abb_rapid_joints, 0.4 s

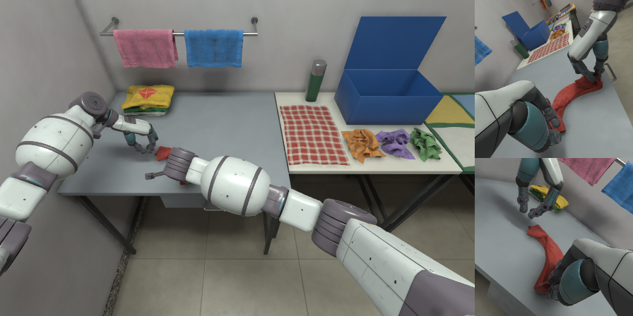R joints 50 8 -71 86 8 -76 63, 645 194 823, 3 0 -100, 99 14 3, 0, tips 22 48 154, 30 66 156, 6 61 155. L joints 47 38 -29 66 78 -75 -63, 749 366 873, 0 1 -100, -42 91 1, 4, tips 21 -46 153, 30 -70 154, 6 -70 154. Torso joints 565. Base. Head 0 49. Camera 111 0 1543, 66 0 -75, 0 -100 0
T_ROB_R: MoveAbsJ [50.4,7.9,-71.0,86.4,8.5,-76.1,63.1], vmax, fine, tool0;
T_ROB_R: g_MoveTo 0.0;
T_ROB_R: Set_thumb [21.6,48.2,154.4];
T_ROB_R: Set_index [29.8,65.5,155.6];
T_ROB_R: Set_middle [6.2,61.4,155.0];
T_ROB_L: MoveAbsJ [47.2,37.8,-28.5,65.6,78.2,-75.3,-63.4], vmax, fine, tool0;
T_ROB_L: g_MoveTo 4.4;
T_ROB_L: Set_thumb [21.0,-45.6,153.2];
T_ROB_L: Set_index [29.8,-70.4,154.1];
T_ROB_L: Set_middle [5.7,-70.4,154.3];
Set_torso [564.8];
Set_base [0.0,0.0,0.0];
Set_head [-0.1,48.6];

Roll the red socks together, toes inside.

T_ROB_R: MoveAbsJ [54.7,4.2,-67.2,77.8,23.0,-80.8,55.4], vmax, fine, tool0;
T_ROB_R: g_MoveTo 0.4;
T_ROB_R: Set_thumb [22.7,64.8,148.9];
T_ROB_R: Set_index [29.4,54.9,151.9];
T_ROB_R: Set_middle [6.6,56.5,152.3];
T_ROB_L: Set_thumb [21.8,-45.1,153.2];
T_ROB_L: Set_index [29.8,-70.5,154.1];
T_ROB_L: Set_middle [5.7,-70.5,154.3];
Set_base [0.2,0.1,0.0];
